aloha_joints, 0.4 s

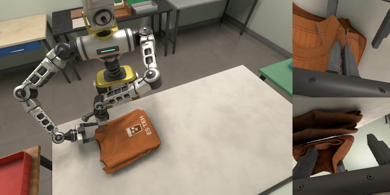R joints 46 59 -88 83 -26 60 -122, 345 -182 58, -14 92 -38, -99 -16 0, 90. L joints 80 -5 -106 87 72 -60 18, 361 -152 101, 11 -26 -96, -98 -18 -6, 5. Torso joints 483. Base. Camera 862 19 912, -61 14 -78, 27 96 -4
[1.401, -0.082, -1.851, 1.522, 1.258, -1.052, 0.309, 0.04, 0.807, 1.033, -1.543, 1.440, -0.462, 1.053, -2.134, 0.82, 0.483, 0.000, 0.000, 0.000]

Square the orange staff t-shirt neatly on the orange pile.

[1.397, -0.089, -1.856, 1.517, 1.253, -1.052, 0.313, 0.03, 0.809, 1.030, -1.542, 1.435, -0.462, 1.054, -2.132, 0.82, 0.483, 0.000, 0.000, 0.000]
